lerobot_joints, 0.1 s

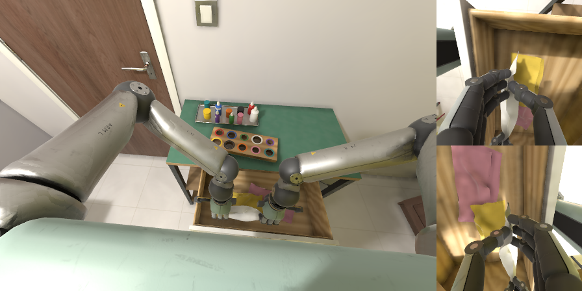R joints 80 36 -127 127 -58 -29 -5, 283 -177 780, -4 0 -100, -100 1 4, 1, tips 0 -7 143, 23 6 146, 0 12 147, -23 6 145. L joints 81 4 -123 114 -61 -20 16, 286 9 778, -4 -1 -100, 100 -1 -4, 0, tips 0 7 144, 23 -6 145, 0 -11 147, -23 -5 145. Torso joints 777. Base. Head 5 56. Camera 126 5 1491, 55 5 -83, 9 -100 0
{"right_j1.pos": 80.4, "right_j2.pos": 36.5, "right_j3.pos": -127.0, "right_j4.pos": 127.3, "right_j5.pos": -58.2, "right_j6.pos": -28.6, "right_j7.pos": -5.1, "right_grip.pos": 1, "right_thumb_x.pos": 0.0, "right_thumb_y.pos": -7.2, "right_thumb_z.pos": 143.1, "right_index_x.pos": 23.0, "right_index_y.pos": 6.1, "right_index_z.pos": 145.5, "right_middle_x.pos": 0.0, "right_middle_y.pos": 11.7, "right_middle_z.pos": 146.8, "right_ring_x.pos": -23.0, "right_ring_y.pos": 6.0, "right_ring_z.pos": 144.8, "left_j1.pos": 80.7, "left_j2.pos": 4.3, "left_j3.pos": -123.1, "left_j4.pos": 114.0, "left_j5.pos": -60.9, "left_j6.pos": -19.9, "left_j7.pos": 15.9, "left_grip.pos": 0, "left_thumb_x.pos": 0.0, "left_thumb_y.pos": 7.0, "left_thumb_z.pos": 143.5, "left_index_x.pos": 23.0, "left_index_y.pos": -6.0, "left_index_z.pos": 144.7, "left_middle_x.pos": 0.0, "left_middle_y.pos": -11.0, "left_middle_z.pos": 147.1, "left_ring_x.pos": -23.0, "left_ring_y.pos": -5.1, "left_ring_z.pos": 145.5, "t1.pos": 776.7, "forward.pos": 0.0, "left.pos": 0.0, "turn_left.pos": 0.0, "pan.pos": 5.1, "tilt.pos": 56.0}

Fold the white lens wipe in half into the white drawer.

{"right_j1.pos": 77.7, "right_j2.pos": 37.6, "right_j3.pos": -125.2, "right_j4.pos": 125.6, "right_j5.pos": -58.5, "right_j6.pos": -29.5, "right_j7.pos": -7.5, "right_grip.pos": 0, "right_thumb_x.pos": 0.0, "right_thumb_y.pos": -3.3, "right_thumb_z.pos": 141.2, "right_index_x.pos": 23.0, "right_index_y.pos": 6.8, "right_index_z.pos": 145.5, "right_middle_x.pos": 0.0, "right_middle_y.pos": 6.9, "right_middle_z.pos": 145.5, "right_ring_x.pos": -23.0, "right_ring_y.pos": 5.7, "right_ring_z.pos": 144.6, "left_j1.pos": 79.8, "left_j2.pos": 4.2, "left_j3.pos": -123.8, "left_j4.pos": 112.3, "left_j5.pos": -59.9, "left_j6.pos": -20.2, "left_j7.pos": 14.4, "left_grip.pos": 0, "left_thumb_x.pos": 0.0, "left_thumb_y.pos": 3.1, "left_thumb_z.pos": 141.9, "left_index_x.pos": 23.0, "left_index_y.pos": -6.0, "left_index_z.pos": 144.6, "left_middle_x.pos": 0.0, "left_middle_y.pos": -5.0, "left_middle_z.pos": 145.1, "left_ring_x.pos": -23.0, "left_ring_y.pos": -5.0, "left_ring_z.pos": 145.0, "t1.pos": 777.6, "forward.pos": 0.0, "left.pos": 0.0, "turn_left.pos": 0.0, "pan.pos": 5.0, "tilt.pos": 56.0}
